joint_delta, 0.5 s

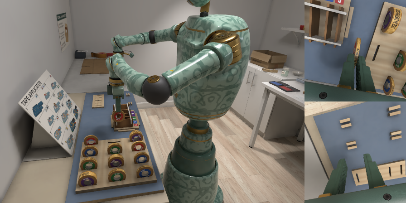R joints 65 66 -67 106 112 -109 71, 431 -365 176, -1 -1 -100, -4 100 -1, 30. L joints 72 26 -78 99 109 -117 113, 447 91 161, 0 1 -100, -6 100 1, 6. Torso joints 382. Base. Camera 448 948 602, -16 -89 -43, -99 17 4

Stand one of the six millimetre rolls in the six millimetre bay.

R501500500501501499501500 L508395466473489505580501 B500500500
